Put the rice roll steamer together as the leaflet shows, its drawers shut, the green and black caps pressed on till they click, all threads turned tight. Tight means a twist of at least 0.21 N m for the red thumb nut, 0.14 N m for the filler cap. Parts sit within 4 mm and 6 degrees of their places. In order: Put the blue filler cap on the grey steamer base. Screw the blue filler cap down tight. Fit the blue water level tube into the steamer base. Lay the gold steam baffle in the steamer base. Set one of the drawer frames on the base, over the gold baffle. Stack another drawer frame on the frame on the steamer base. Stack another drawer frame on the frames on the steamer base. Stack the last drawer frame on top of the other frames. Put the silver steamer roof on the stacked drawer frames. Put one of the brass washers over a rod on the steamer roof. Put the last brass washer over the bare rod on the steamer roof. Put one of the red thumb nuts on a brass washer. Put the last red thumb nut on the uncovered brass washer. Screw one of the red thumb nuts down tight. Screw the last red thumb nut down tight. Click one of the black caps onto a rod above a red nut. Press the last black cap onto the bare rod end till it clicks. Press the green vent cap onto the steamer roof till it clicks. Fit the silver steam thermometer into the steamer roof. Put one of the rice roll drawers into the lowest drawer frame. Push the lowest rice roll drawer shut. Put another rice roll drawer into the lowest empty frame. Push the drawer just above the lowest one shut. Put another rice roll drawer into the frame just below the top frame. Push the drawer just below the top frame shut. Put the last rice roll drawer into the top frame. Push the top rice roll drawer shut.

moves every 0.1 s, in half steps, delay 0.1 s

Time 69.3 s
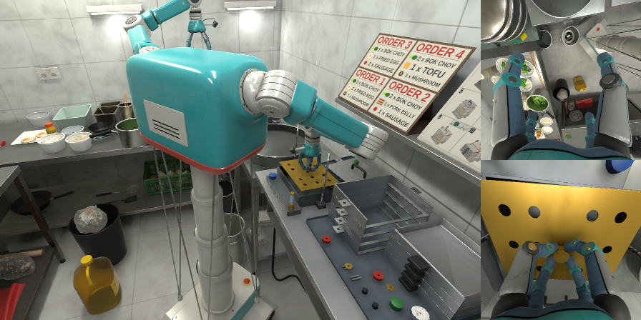C532 R569665492500600499545501590017t500485622i515500622m500516623r485500623e587597424 L448556599500600500576500435126t500573623i573500623m500427623r427500623e384531577

R498494499
hold
hold
hold
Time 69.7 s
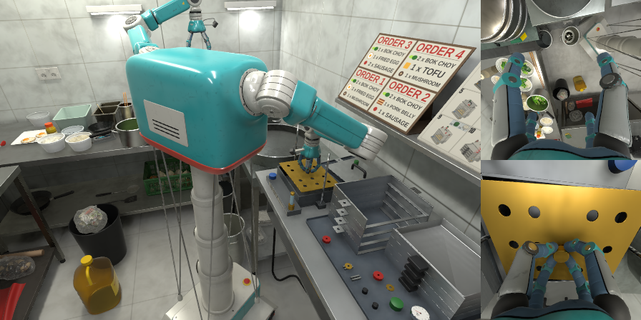C532 R569665492500600499545501589017t500485622i515500622m500516623r485500623e587597424 L448556599500600500576500435126t500573623i573500623m500427623r427500623e384531577

hold
hold
hold
R497496500501504496500
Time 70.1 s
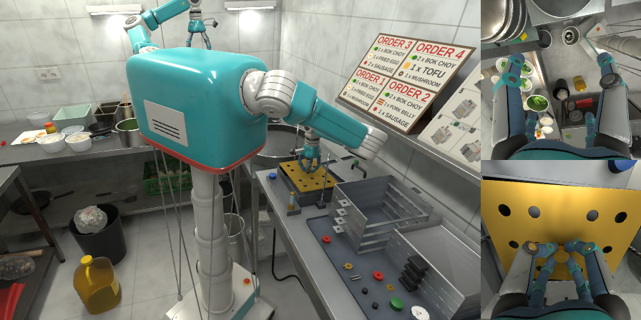C532 R569665492500600499545501589017t500485622i515500622m500516623r485500623e587597424 L448556599500600500576500435126t500573623i573500623m500427623r427500623e384531577

R497500503502508494500i471501480m499470479r531501478
R496504502501506496500
R497508500
R498510499
